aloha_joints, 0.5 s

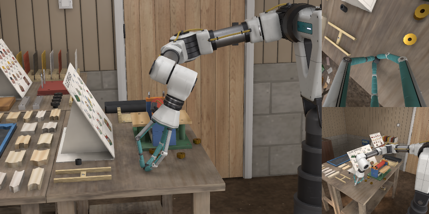R joints 81 15 -90 88 -126 82 80, 599 69 17, 41 -3 -91, -91 7 -41, 12, tips 0 -9 197, 14 4 199, -14 4 199. Torso joints 331. Base. Camera 754 1628 588, -13 -96 -24, -99 14 -2
[1.407, 0.259, -1.569, 1.543, -2.198, 1.429, 1.404, 0.07, 0.000, -0.009, 0.197, 0.014, 0.004, 0.199, -0.014, 0.004, 0.199, 0.331, 0.000, 0.000, 0.000]

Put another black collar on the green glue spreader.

[1.399, 0.241, -1.694, 1.765, -2.564, 1.510, 1.698, 0.00, 0.000, -0.009, 0.197, 0.005, 0.003, 0.197, -0.005, 0.003, 0.197, 0.331, 0.000, 0.000, 0.000]
